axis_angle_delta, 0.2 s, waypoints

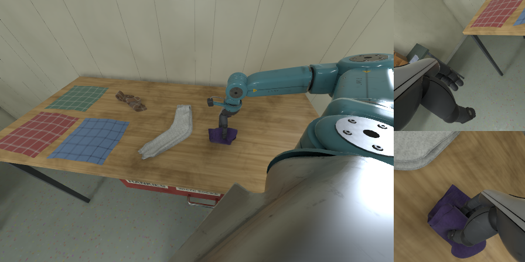R 339 -414 853, -38 39 -84, 58 -61 -54, 17, tips 15 32 125, 21 63 126, 4 65 125. L 515 380 953, 0 0 -100, -95 -30 1, 50, tips 15 -14 124, 21 -79 125, 4 -79 125. Base. Head -45 48. Camera 141 -56 1316, 47 -47 -74, -71 -71 0

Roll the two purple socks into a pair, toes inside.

right position: 0.4 -0.5 0.4; rotation: 0.72 0.69 0.10 13.4; gripper: 1.4; thumb: 0.0 0.3 -0.1; index: 0.0 -0.2 -0.1; middle: 0.0 -0.1 -0.1
left position: 0.0 0.0 0.0; rotation: 0.56 -0.20 0.81 0.4; gripper: 4.9; thumb: 0.0 0.0 0.0; index: 0.0 0.0 0.0; middle: 0.0 0.0 0.0
base: 0.0 0.0 0.0
head: 0.3 0.0
